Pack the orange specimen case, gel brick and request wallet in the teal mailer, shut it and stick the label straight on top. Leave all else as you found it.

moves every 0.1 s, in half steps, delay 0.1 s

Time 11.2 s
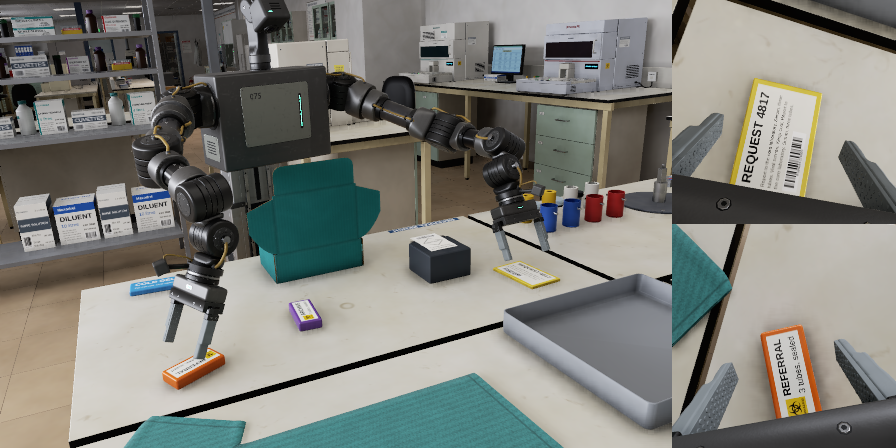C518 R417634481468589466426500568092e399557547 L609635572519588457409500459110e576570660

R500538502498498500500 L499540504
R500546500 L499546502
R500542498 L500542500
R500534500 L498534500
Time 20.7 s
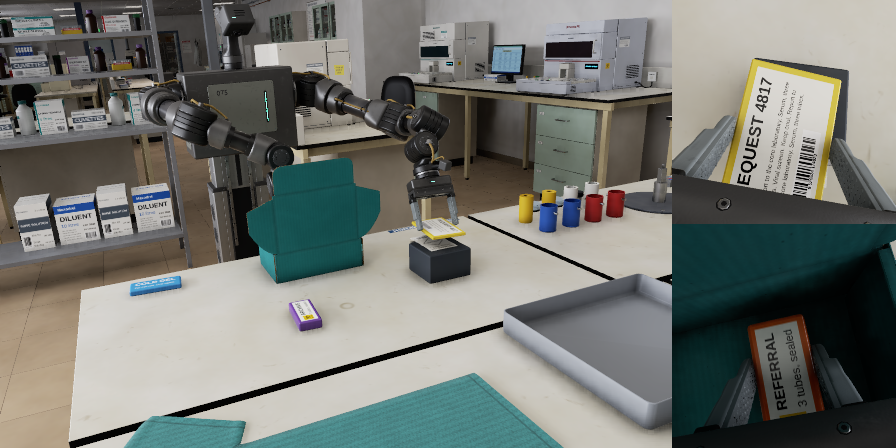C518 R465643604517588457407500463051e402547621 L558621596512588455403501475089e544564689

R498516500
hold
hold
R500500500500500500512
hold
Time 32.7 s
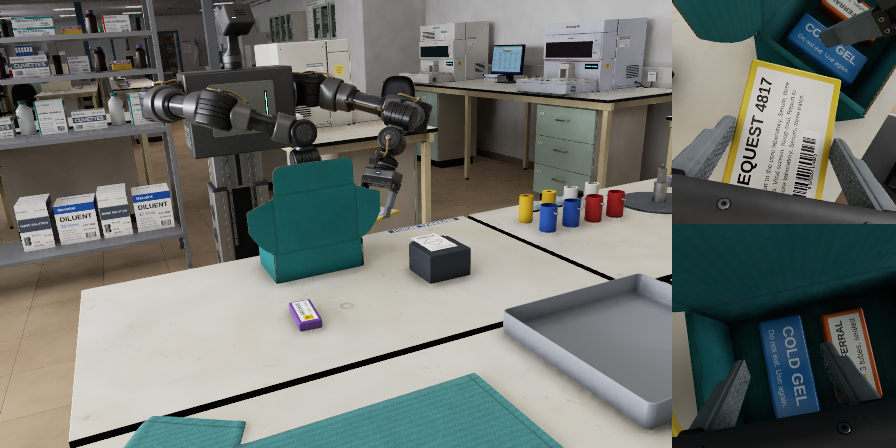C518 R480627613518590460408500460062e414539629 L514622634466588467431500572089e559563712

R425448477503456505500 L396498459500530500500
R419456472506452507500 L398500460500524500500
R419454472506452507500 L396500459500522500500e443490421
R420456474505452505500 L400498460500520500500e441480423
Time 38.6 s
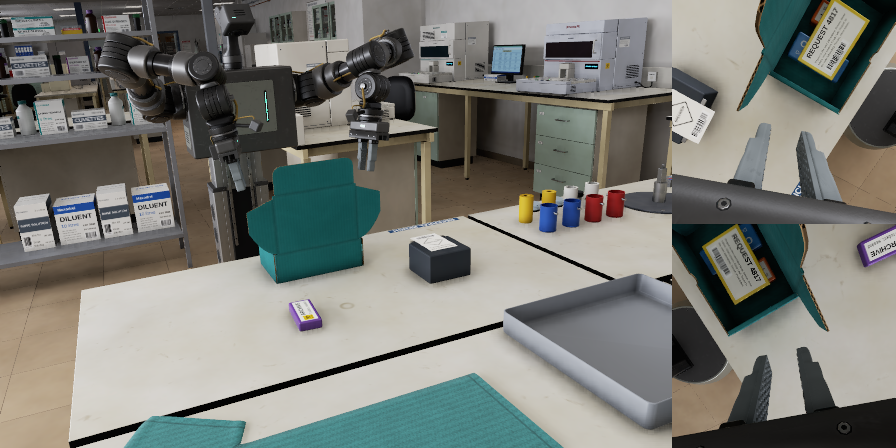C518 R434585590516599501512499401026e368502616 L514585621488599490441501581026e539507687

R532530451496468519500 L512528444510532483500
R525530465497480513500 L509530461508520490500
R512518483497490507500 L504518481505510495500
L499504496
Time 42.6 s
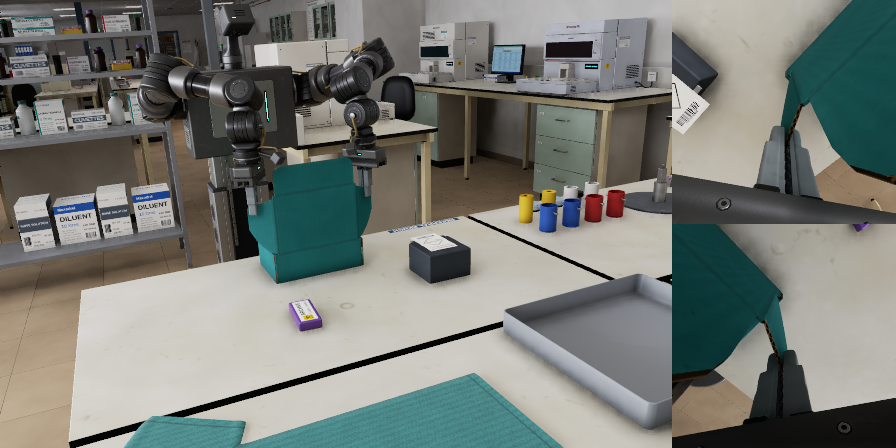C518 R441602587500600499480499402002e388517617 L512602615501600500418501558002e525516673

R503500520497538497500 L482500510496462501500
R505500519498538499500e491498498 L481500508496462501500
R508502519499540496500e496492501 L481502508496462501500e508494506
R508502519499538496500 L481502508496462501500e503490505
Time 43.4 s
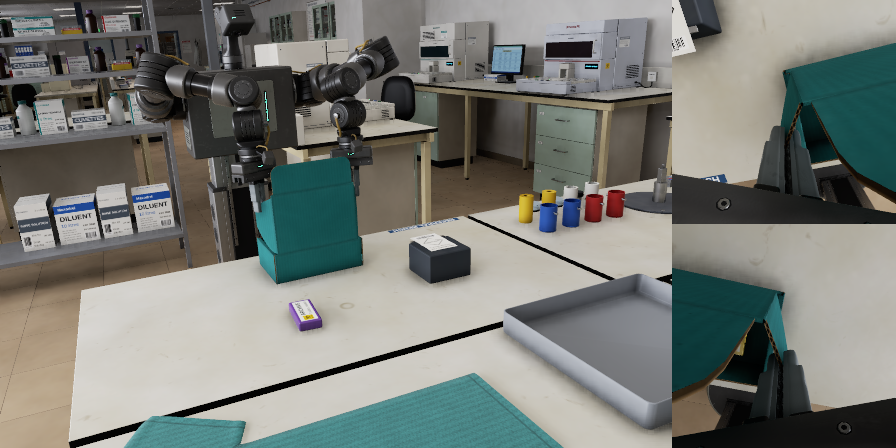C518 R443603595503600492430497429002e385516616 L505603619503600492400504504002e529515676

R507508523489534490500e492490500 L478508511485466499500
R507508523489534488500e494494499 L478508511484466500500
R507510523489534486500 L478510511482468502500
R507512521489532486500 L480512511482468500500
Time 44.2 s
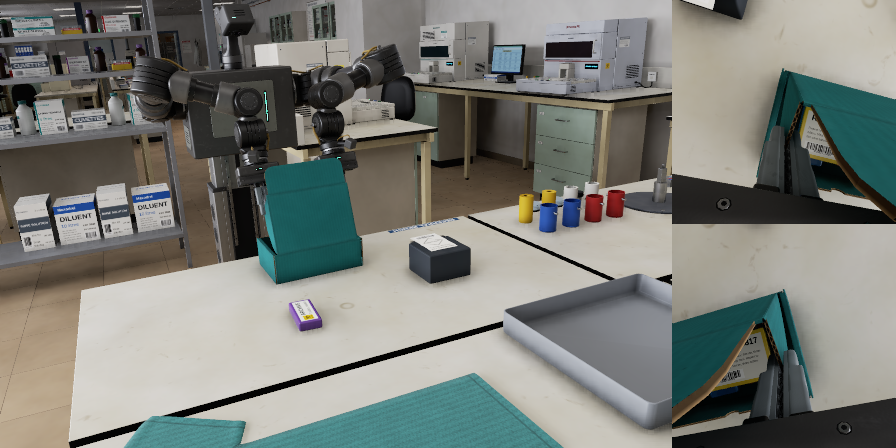C518 R445608604514593465405502468002e382518615 L496608624514593465409498459002e534520678

R493532524466502485500e540516511 L489536523466500487500e483520481
R492534520466498487500e561504525 L492536520468502487500e464510469
R492530516469496491500e568508529 L494534518472504486500e452514462
R493526512474496494500e569514533 L495530515476506487500e445516459
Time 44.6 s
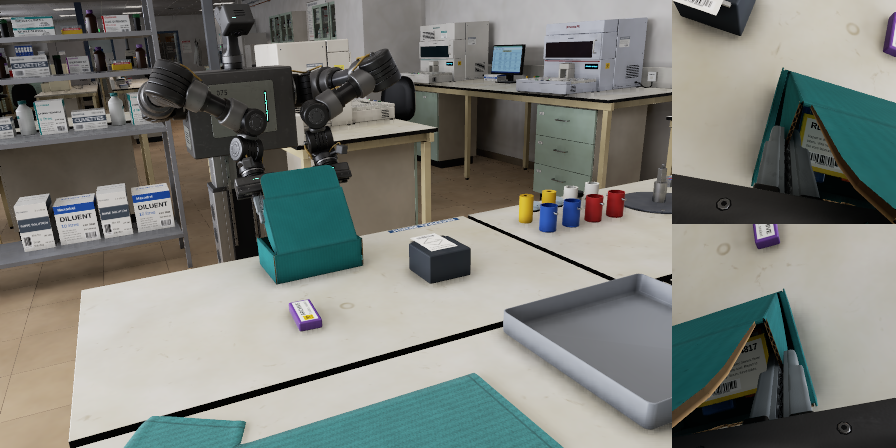C518 R443615609523578443406504468002e391521617 L495615629523579442409496459002e530524674

R497516505485496497500e546508522 L498520509486504491500e459512475
Re516502508 Le486504491
L500504502
R502498500500500500500
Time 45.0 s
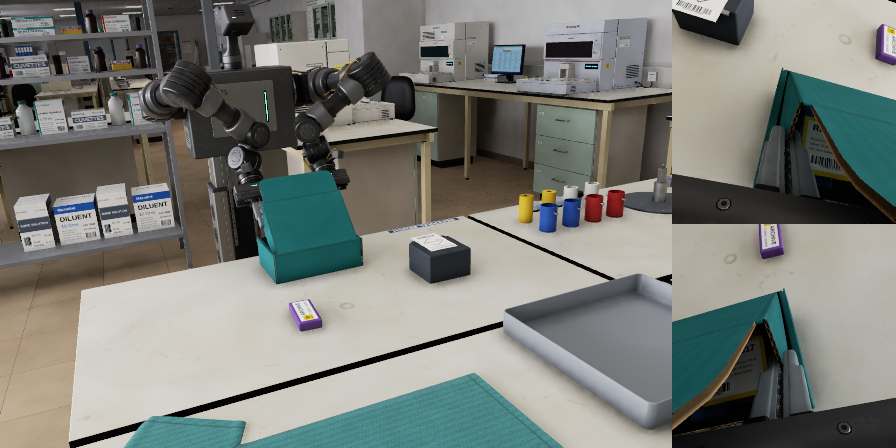C518 R443618610526572436406503465002e401523622 L494617630526571435408497461002e521526668

hold
hold
R500498500500500500518
hold
hold
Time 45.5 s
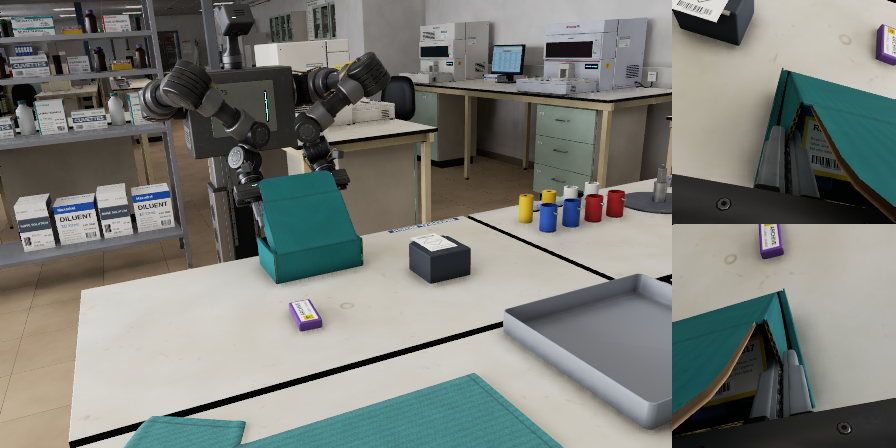C518 R443618610526572435406503466002e401523622 L494617630526571435408497461002e521526668

R500500500
R499498502
R493482516e519466520
R486466530502500500507e520444526
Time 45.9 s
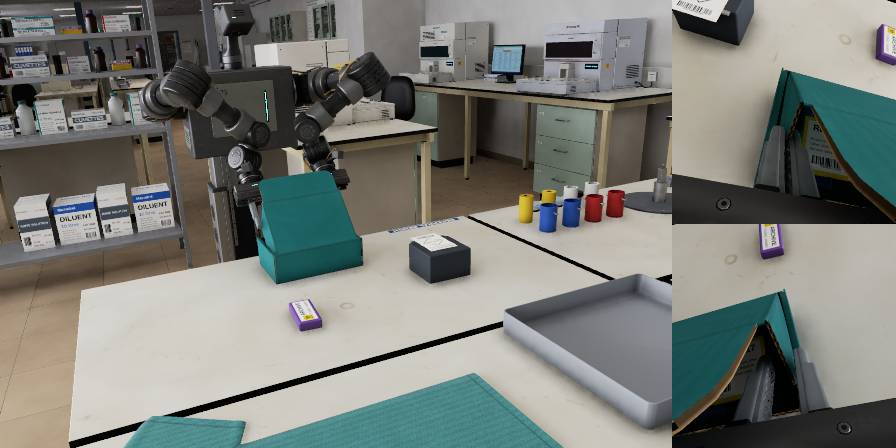C518 R443617610526572435406503466020e401522622 L494617630526571435408497461002e521526668

R478464530515500492500e469448497
R472472519529500483500
R468482505539500474500
R467484498547500471500
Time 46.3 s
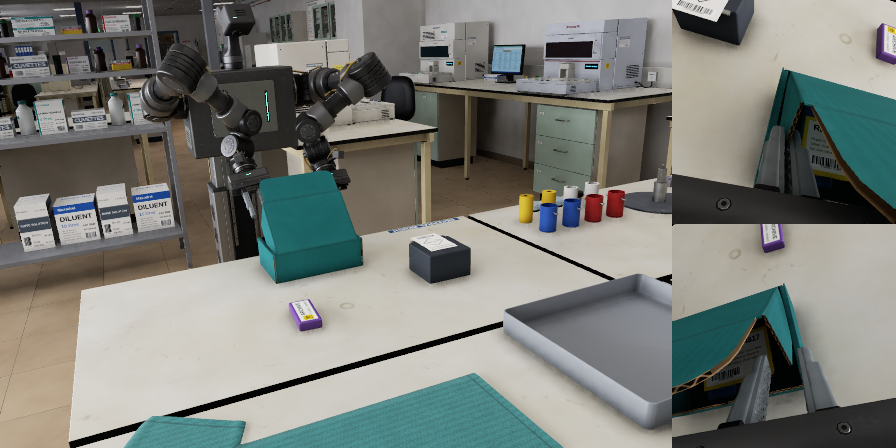C518 R439611616531576443407512466027e394512621 L495618631525571435408497461002e521526668

R468486495548500468500
R472484494548500468500
R474482496548498468500
R474480496550498466500
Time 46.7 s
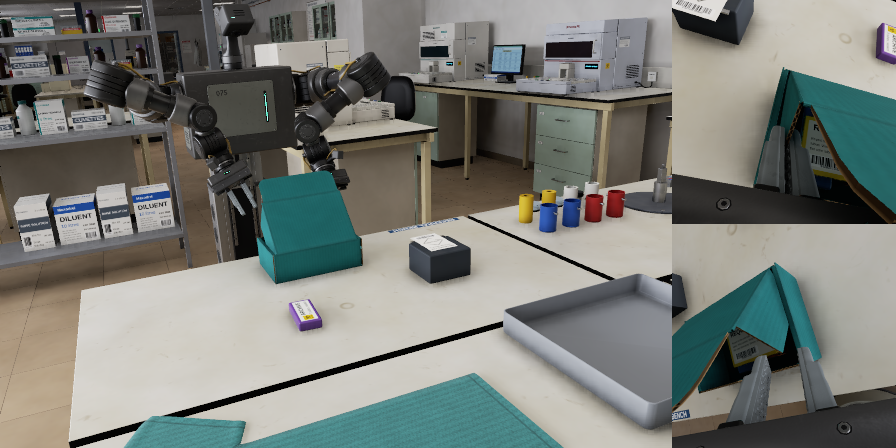C518 R432608616548582470413543477027e351520610 L494618630526572435408497461002e521526668

R479480497550500466500e370548522
R487480499548500468500e401544523
R498480500548500468500e429550521
R506480501548500468500e446552517
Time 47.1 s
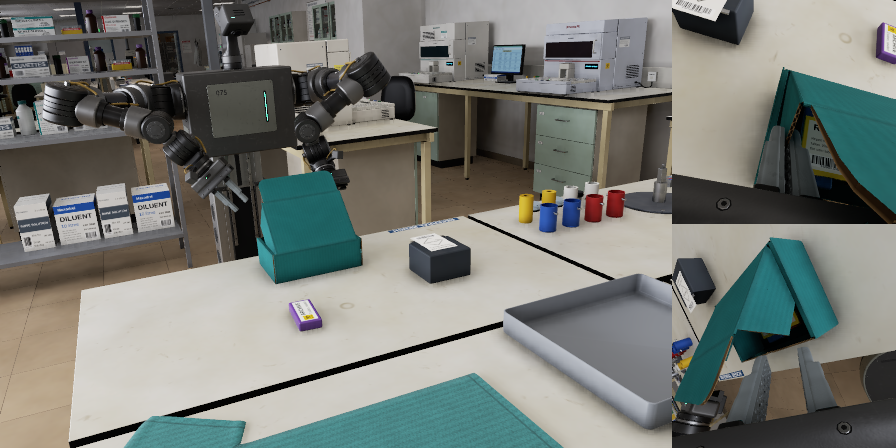C518 R428603616567574499426567496027e323530614 L494618630526572435408498461002e521526668

R513480501548500468500e465550510
R515480503548500468500e479548509
R515478505548500468500
R515478503546500469500
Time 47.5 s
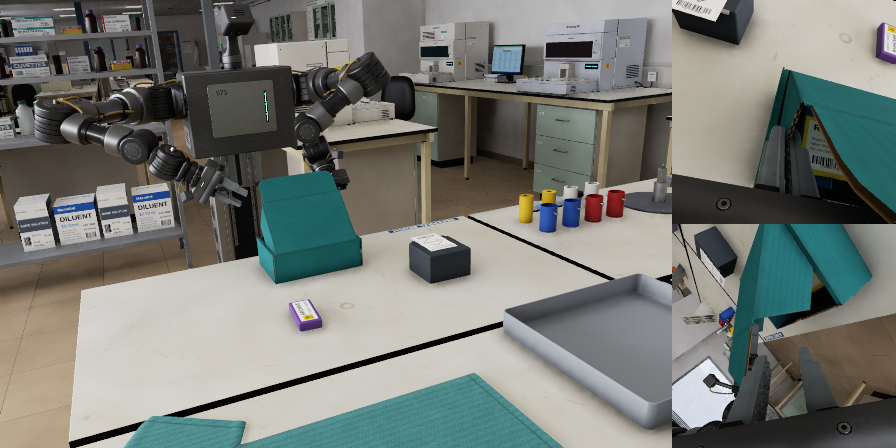C518 R430599616583552522444579523027e315541617 L494618630526572435408498461002e521526668

R515478501546500469500
R515476501548500468500
R517476502548500468500
R521478503542500470500
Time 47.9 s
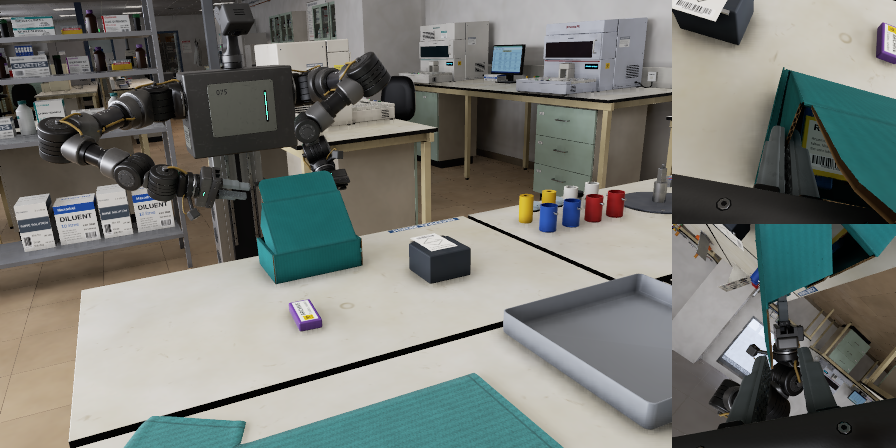C518 R433594616591521535463577551027e314554618 L494618630526572435408498461002e521526668

R535486510526500481500
R547494518513500493500
R548498520503500497500
R539500516500500500496
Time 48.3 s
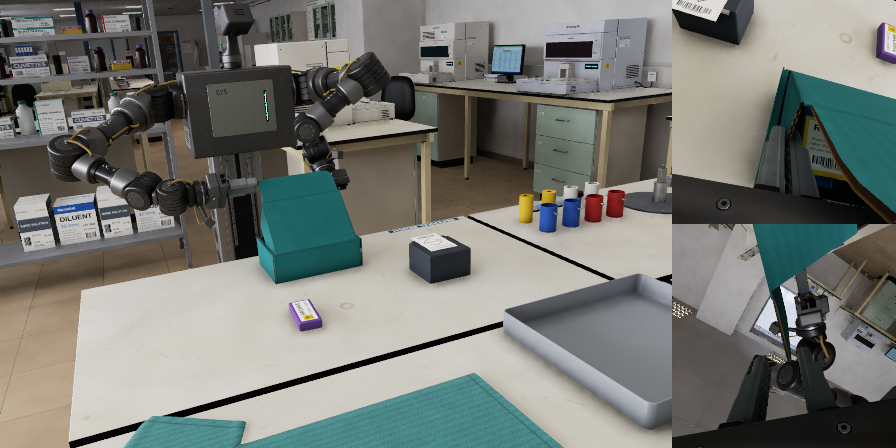C518 R440591618593500537473569567027e319565619 L494618630526572435408498461002e521526668

R520500508
R507500503
R500500500500502500496
hold
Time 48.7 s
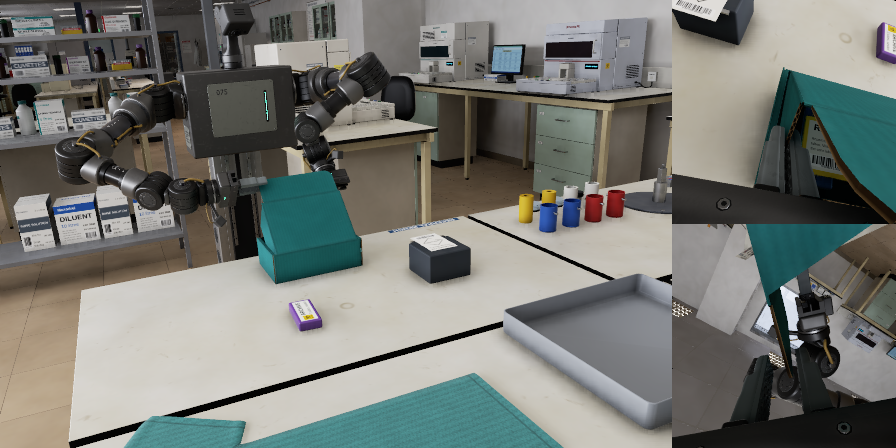C518 R445591620593500537473569567023e322566617 L494618631526572435408498461002e521526668

R502500500500500500496
hold
R500500500500500500496
hold
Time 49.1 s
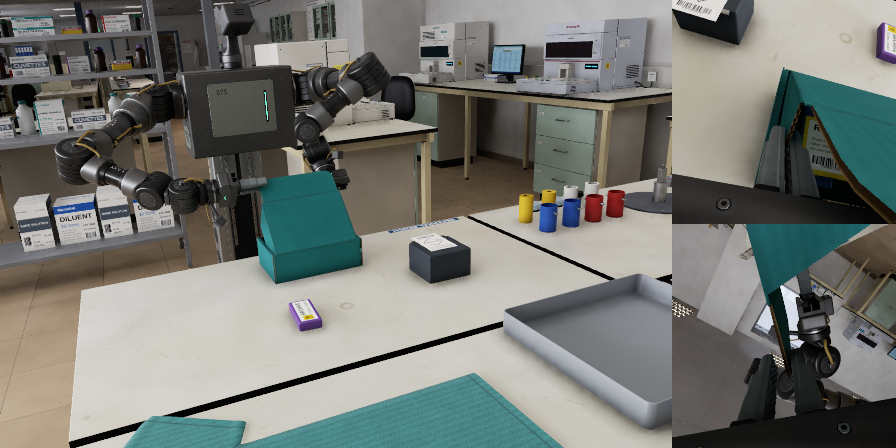C518 R445591621593500537474569567015e322566618 L494618631526572435408498461002e521526668

R500502500500500500497
hold
R502500500500500500497
hold
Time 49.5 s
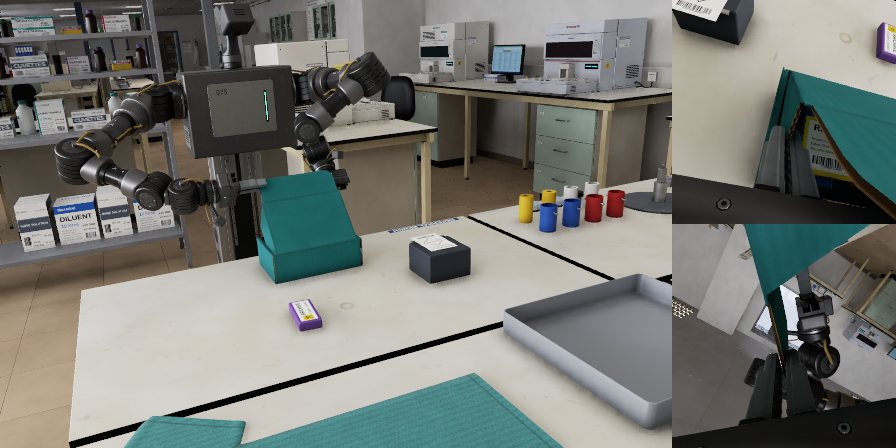C518 R445591621593500537474569567006e322567618 L494618630526572435408498461002e521526668

hold
hold
hold
L500502500500500502518
hold
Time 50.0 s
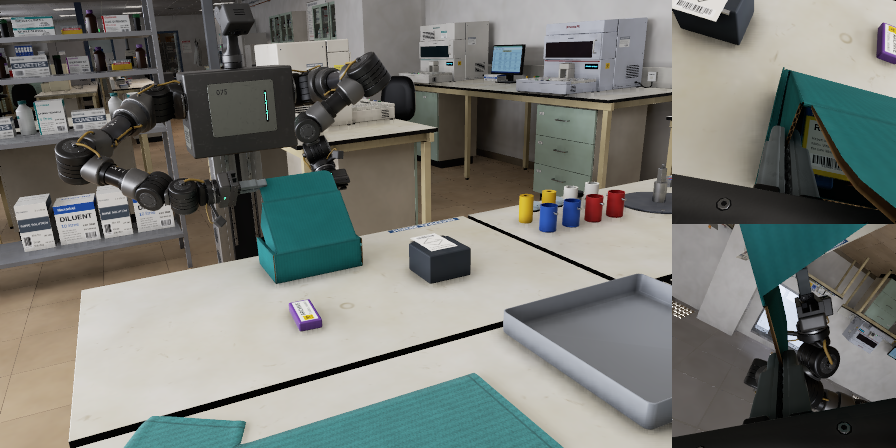C518 R445591621593500537473569567002e322567618 L494618630526572435408498461002e521526668

hold
hold
hold
hold
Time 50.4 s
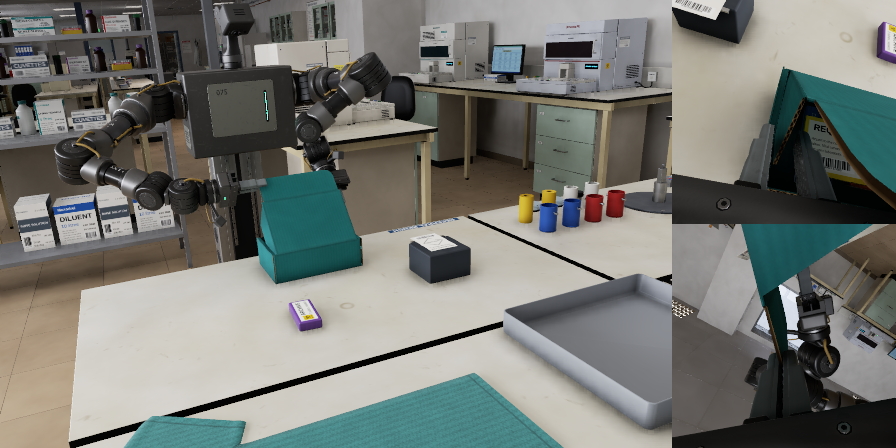C518 R445591620593500537474569567002e322566618 L494618630525572435408497461020e522526668

L496488509e485480495
Re501494498 L490470527e458454489
L495458540500504502500e482450502
L514458542503510505500
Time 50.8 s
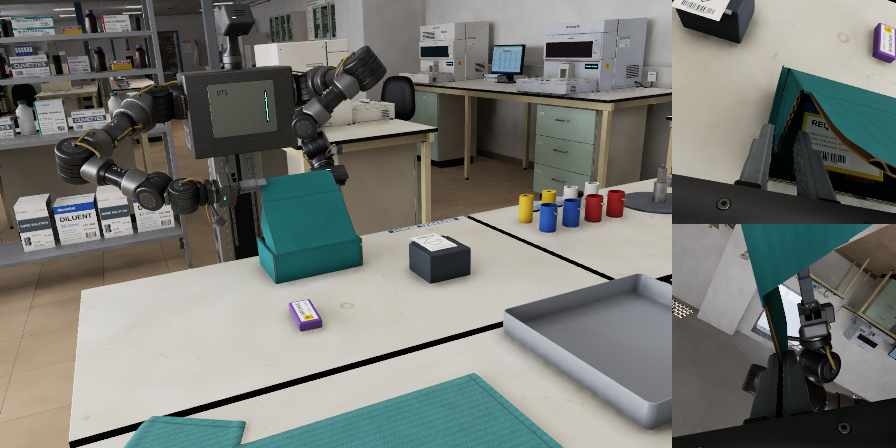C518 R445591620593500537474569567002e322566617 L493614634524572435408497462020e518521667

R500502502495500497500 L533468537507514511500
R501508506486500495500 L550482529507518513500
R500512508480500492500 L554490522506520515500
R498514511473500490500 L553492506506524517500
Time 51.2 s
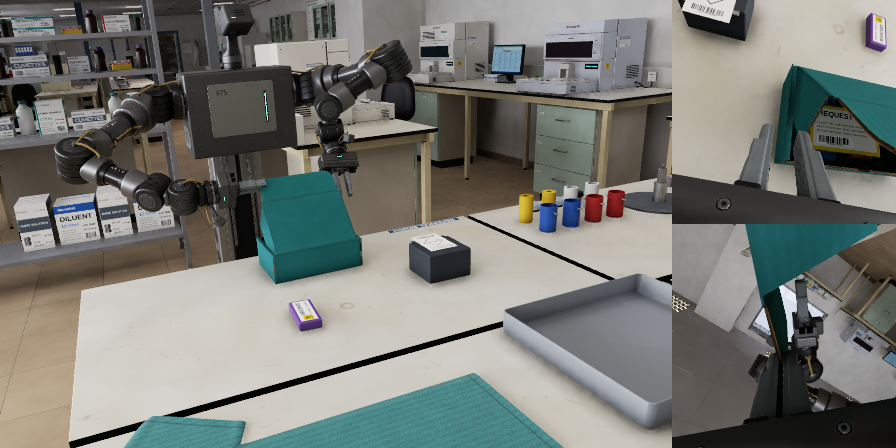C518 R445591621593499537476574562002e322566617 L500608641512576436405491472020e540519684

R494518512468500487500 L553488488507528519500
R494520512466500485500 L547486464507530523500
R496518509466500485500 L540488443507532523500
R496520507466500485500 L531490429507534523500
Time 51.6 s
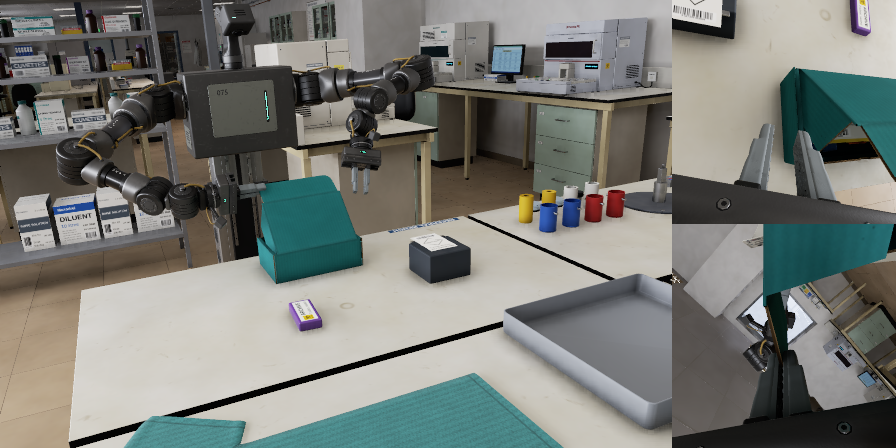C518 R444595624593499537483589543002e322567618 L511606637488580441403478490020e563530715

R497520507464502486500 L523490423508534525540
R497520507464502486500 L502492419508532525540e480500449
R497520507464500486500e505498497 L474492414507530523540
R497520505464500486500 L450494411507530521540
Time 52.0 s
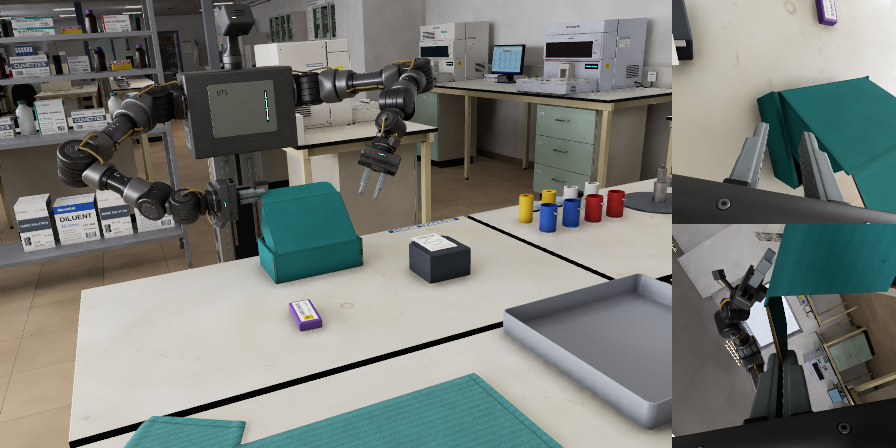C518 R443599626593500537493598519002e322568618 L513604620461579452409461512037e562532712

R499520502464500486500 L436498412507528521540
R498522500466500485500 L428508422506524517540
R498522500466500485500 L421520434506520515527
R498520500464500486500 L414534448505516511500
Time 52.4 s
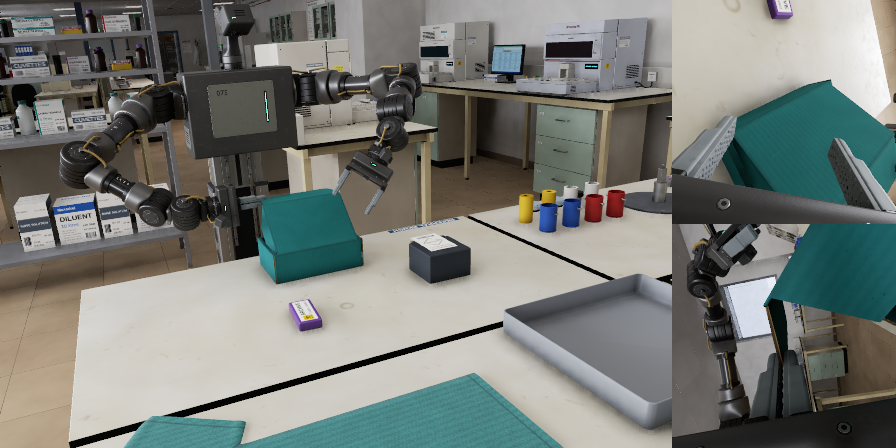C518 R443604626593499537503600493002e324569618 L499605602441574467419448527095e549534691

R500520500464500486500 L411544461504512507500
R500520498464500486500 L416548474501506506500
R501520498464502486500 L427548484501504504500
R503518497464502486500 L443546495
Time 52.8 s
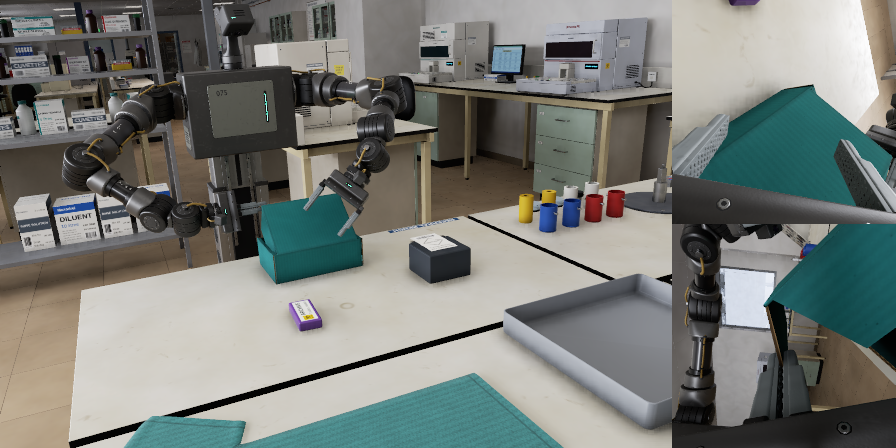C518 R443608626593500537513594467002e326571618 L480614595434571474425442532100e535543676

R503518495466500485500 L457540502
R503518495466500485500e518502496 L471532509
R503518495466500485500 L485526514
R504516493464500486500 L494514510
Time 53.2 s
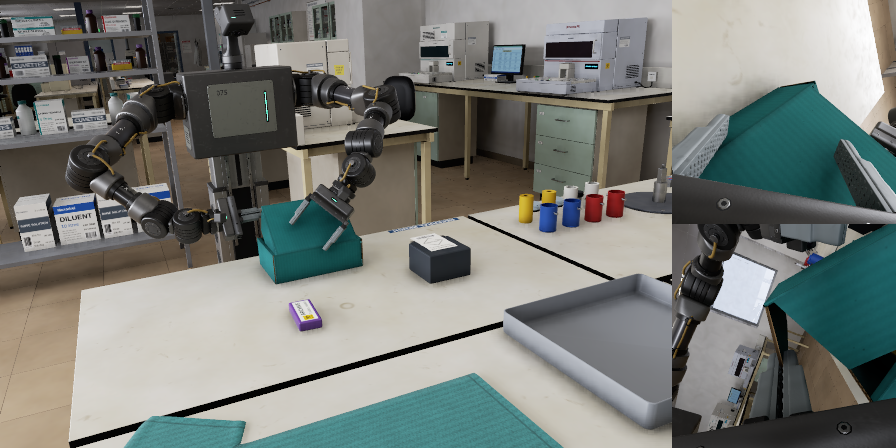C518 R444612625593499537522580445002e328572617 L472622596434571475425442532100e530549673

R504516491464500486500 L499506504
R504512491466500487500
R504512491471500488500
R503508493479500490500
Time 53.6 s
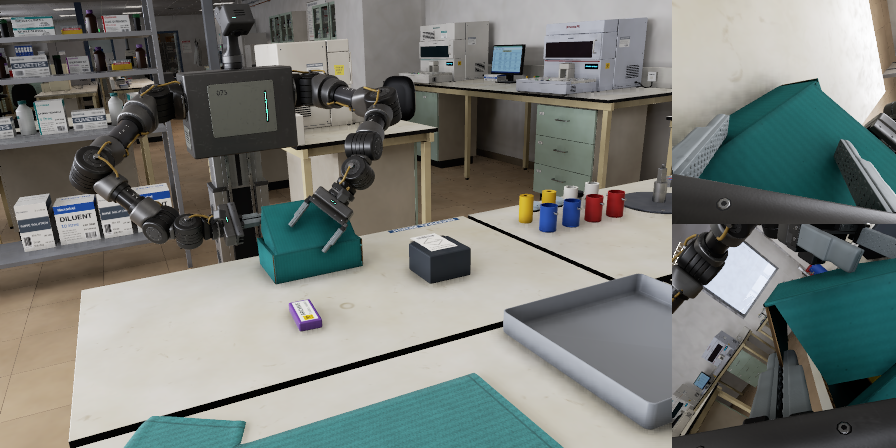C518 R444616623593500537529562427002e331573617 L471624596434570474425442532100e531550674

hold
hold
R500498502502500501500
R497492507518500506500
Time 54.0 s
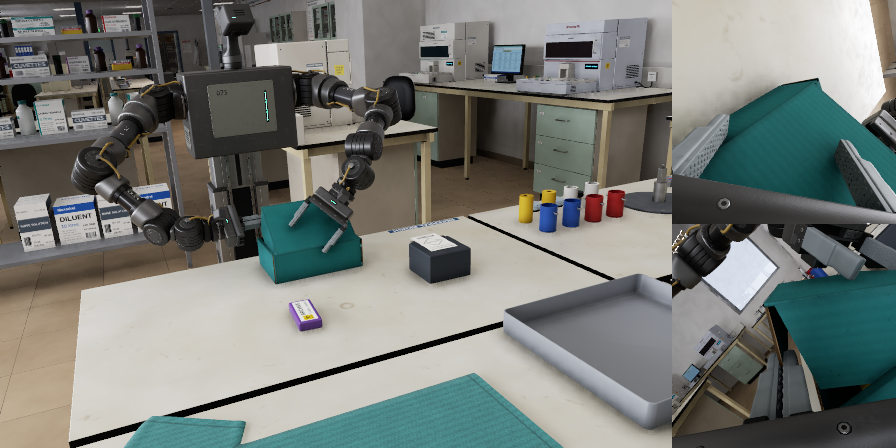C518 R445617622593500537531556423002e332574617 L471624596434571474425442532100e531550674

R495488514534500513500
R495484515541500517500
R493480516545500518522
R495480514545500518500
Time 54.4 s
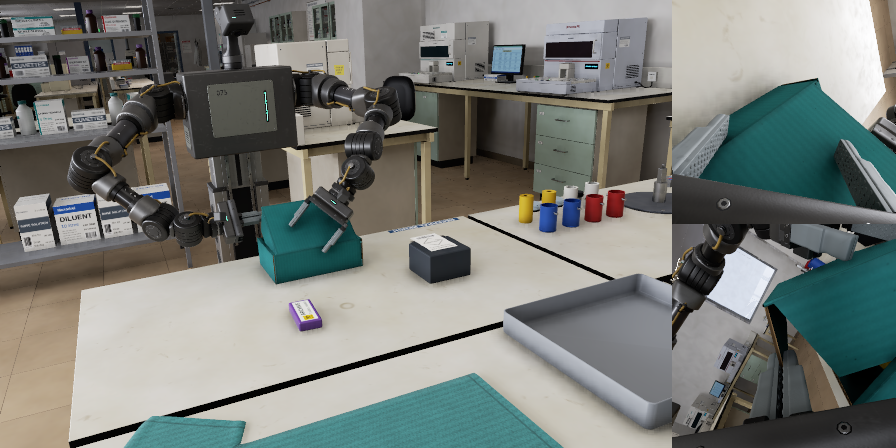C518 R444614625593500537524577440002e330573617 L471624596434571474425442532100e531550674

R494478512545498518500e486492501
R496478509547498518500e488492501
R493478506545500518500e484490502
R474484496532500513500
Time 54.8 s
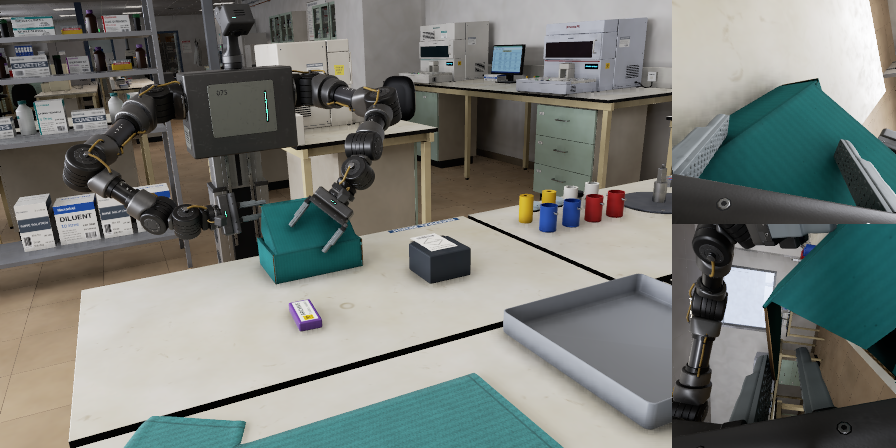C518 R443609627593499537512595472024e326572618 L471624596434571474425442532100e531550674

R454490486516500508496
R445490484499502506500
R450486487483502508496
R469480501466504514500
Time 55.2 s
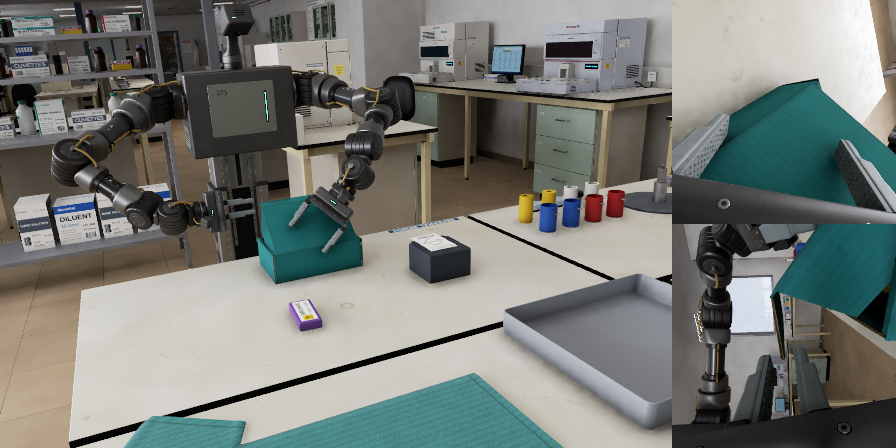C518 R433607624593503536505598480016e318568620 L471624596434571474425442532100e531550674

R491474512455508517496
R500472518449508518500
R502472518447508521497
R512476516447508521500e506440490
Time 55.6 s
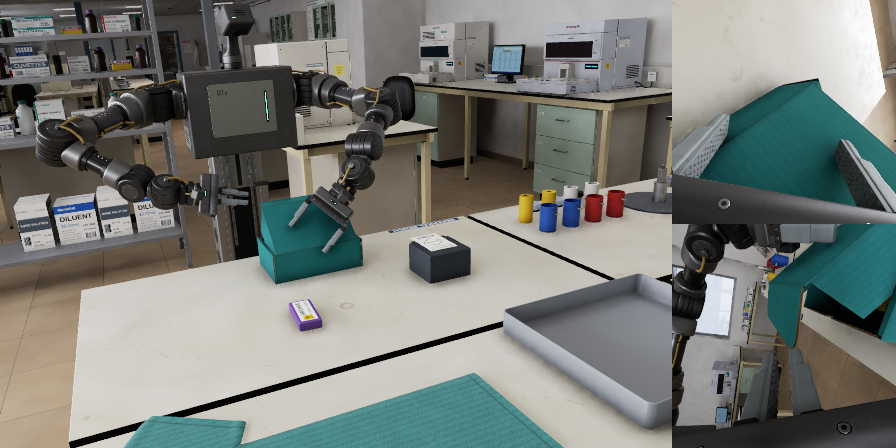C518 R431601627593526526491585448008e311554620 L472624596434571474425442532100e531550674

R522484515449508520497e526444481
R541492515449508520500e551456472
R555498514449510520500
R564500512449510520500
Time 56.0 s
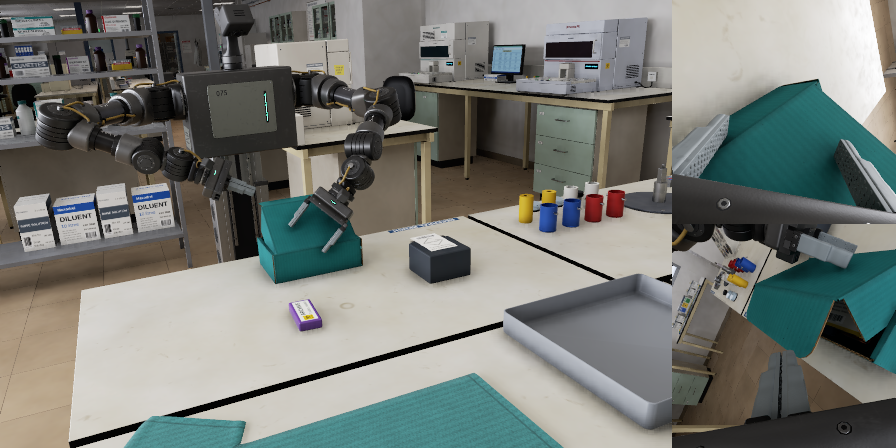C518 R437598630589546506476557422000e316543616 L471624597434571474425442532100e531551674

R566502511447510521500
R568502511447510521500
R566502511451510520500
R565506514460508515500e672436505
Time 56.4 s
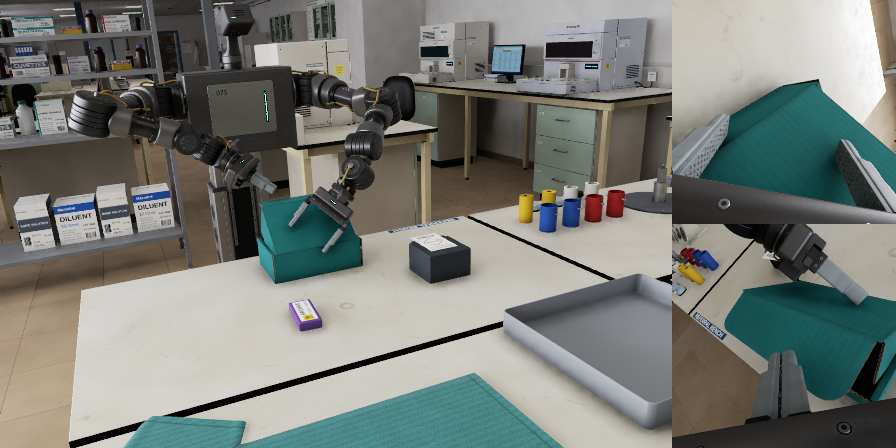C518 R451599632580556480464519409000e343536609 L471624596434571474425442532100e531550674

R559512517472506511500e657444521
R551516517485504506500e618470524
R541520517e580496518
R536524514
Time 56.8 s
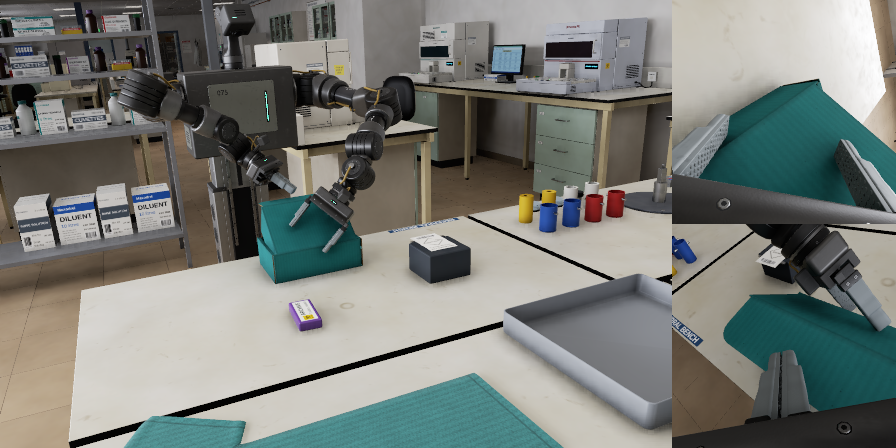C518 R464601636575557468460500408000e375526611 L472624597434571474425442532100e531550674

R533526511
R524532498
R517536486
R512538473
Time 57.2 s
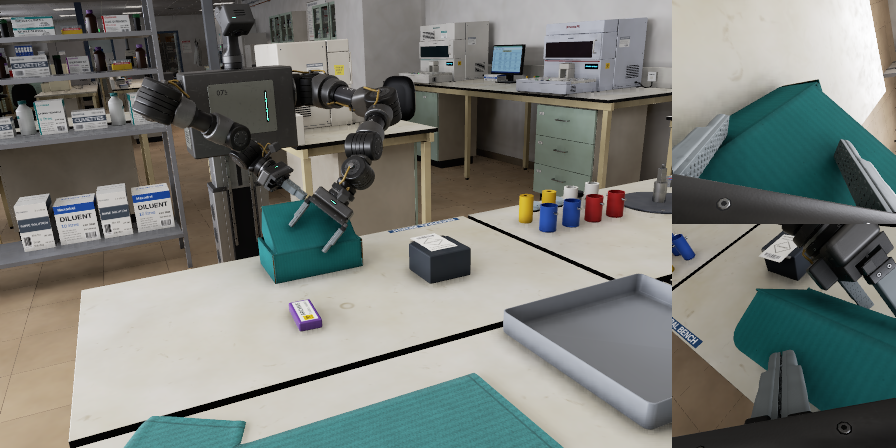C518 R470608637575557468460500408000e383531612 L472624597434571474425442532100e531550674

R509536467
R505534468
R500532473
R497530486e491522496 L500506502
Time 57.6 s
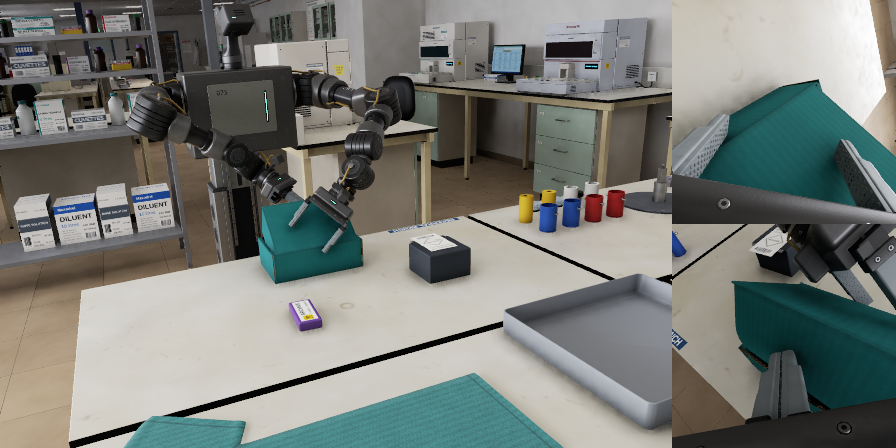C518 R472615631576557468460501408000e379540611 L471624596434571474425442532101e531550674

R495528495 L499512502
R496526501 L499516502
R496524501 L499516502
R496522501 L499516502
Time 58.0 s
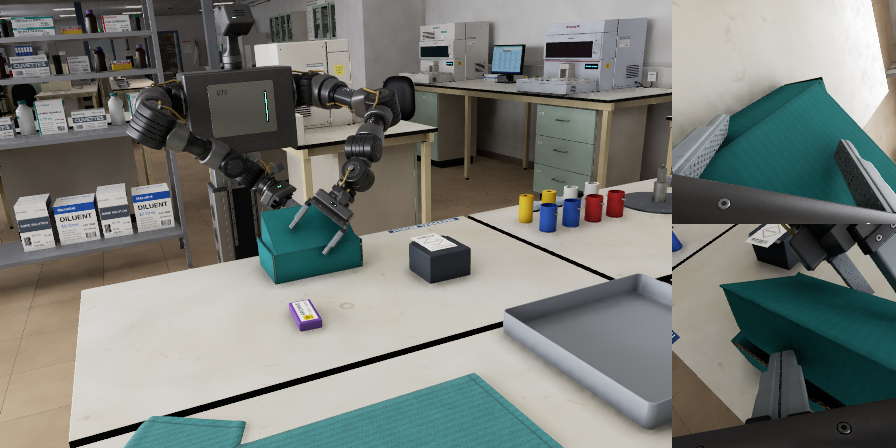C518 R471620631576557468461501408000e377545611 L472625596434571474425443533100e531551674

R498520500 L499516502
R497518503 L499516504
R496512507e492522500 L499516504
R490496517500500502500e486524501 L497516505
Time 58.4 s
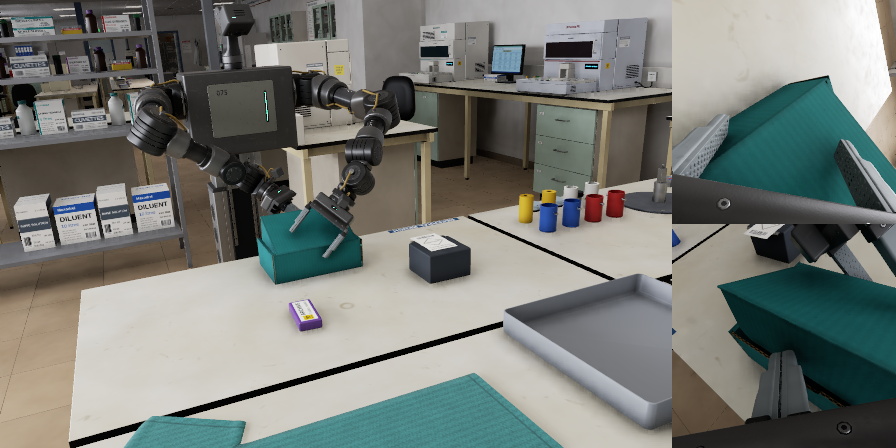C518 R471624633576557468460501408000e377549611 L472628596434571474425443533100e530553673

R487478526501500504500e495496497 L497516503
R488466517507498513500e524434498 L499516502
R487462499510498524500e538402505 L499516504
R487462478512500532500e535396508 L501516504
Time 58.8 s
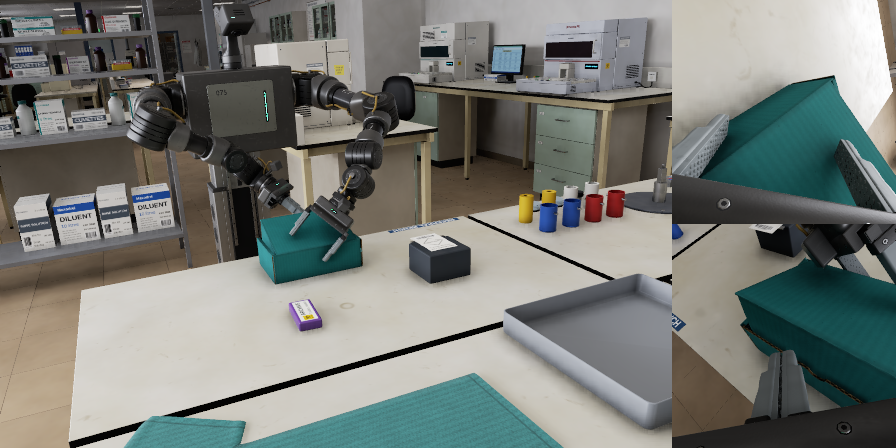C518 R468619636572563470461501408000e378546611 L471630596434570474425442532101e529554673

R486464468514502534500e527404512 L501518504
R497482453510502526500 L498512500
R508504447506502515500
R511528460
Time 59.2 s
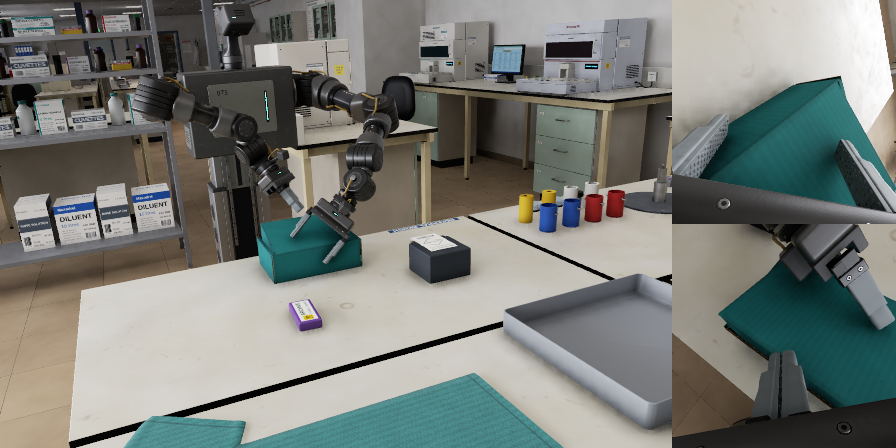C518 R467614628558578475461500408000e382529612 L472631597433570474426441532100e529556673

R506546482
R501550496
R500542500
R500536500
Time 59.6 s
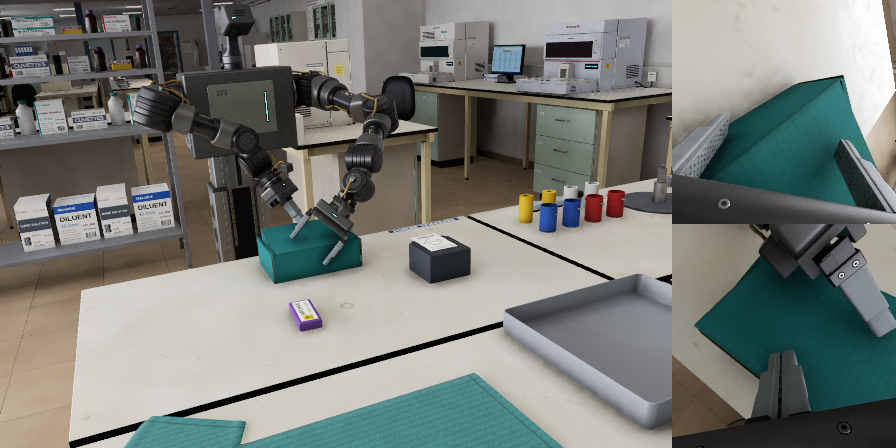C518 R468623625557579476460500408000e382536612 L471632597434570474425442532100e529556673

R500532500
R500520500
hold
hold
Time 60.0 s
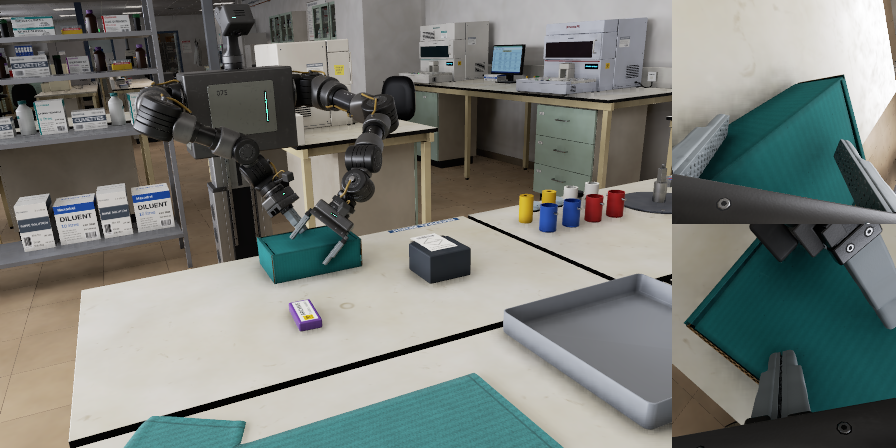C518 R468628625557579476460500408000e382541612 L471632597434571474425442532100e529556673

R497472497500498500500e497472497 L512484491
R491448486500496502500e485446497 L527468483500498502500
R470450460500490502500 L542442494499494504500
R449468432501484504500 L557424513500488508460
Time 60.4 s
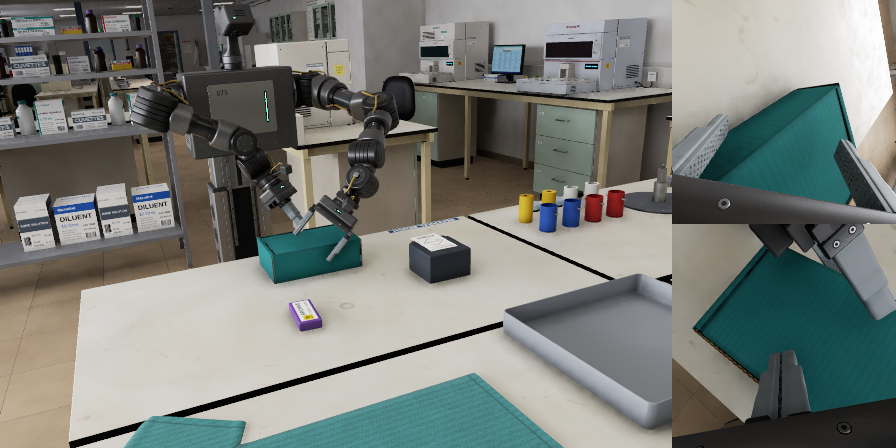C518 R467621623557579477462500407000e380536611 L475628595434570474425441531100e529554673

R439476416501482504500 L567418521501480512460
R438478412501480504500 L573424524502472518460
R440482418503480503500 L580442526502464524460e578500589
R444482421500482502500 L586458527503454530461e575518602
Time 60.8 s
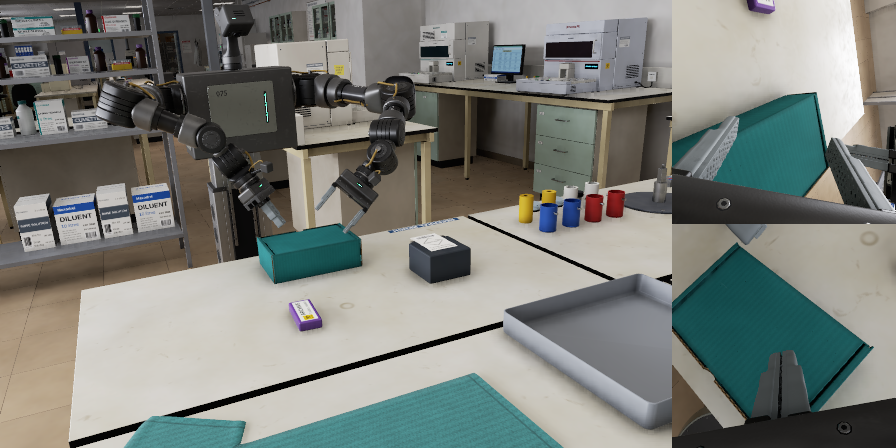C518 R453616605557581486476500403000e361531608 L490611599432563462428433518076e544548685

R457486438500486502500 L588468527503450532500
R470492460500490502500 L588472527501450533500
R485496479 L588480527501450533500
R494498493500498500500 L590488526502450534500
